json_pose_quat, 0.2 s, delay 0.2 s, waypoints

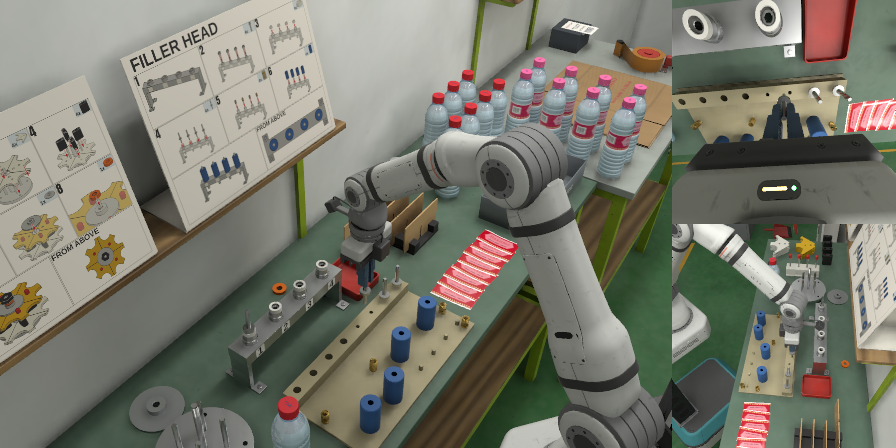R 271 -495 139, 0 0 -100, -79 -61 0, 7. Base. Camera 589 449 1084, -21 -75 -63, -96 27 -1
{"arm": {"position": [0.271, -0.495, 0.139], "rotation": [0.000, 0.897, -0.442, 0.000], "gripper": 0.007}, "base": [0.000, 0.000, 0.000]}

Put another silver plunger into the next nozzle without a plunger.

{"arm": {"position": [0.356, -0.490, 0.187], "rotation": [-0.001, 0.897, -0.442, 0.000], "gripper": 0.000}, "base": [0.001, 0.000, 0.000]}
